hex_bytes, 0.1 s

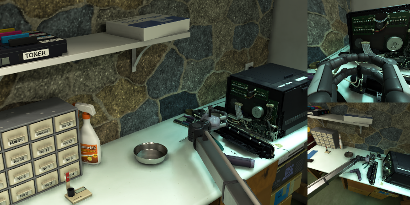R 333 755 1703, 58 1 82, 82 1 -58, 0, tips 18 -8 130, 18 5 130, -18 12 130, -18 -11 130. Camera 860, 0 38 93, 100 -1 0

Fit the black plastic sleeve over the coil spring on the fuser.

8628007FD7FF7EB802FFF800800800800800800800800800800800800
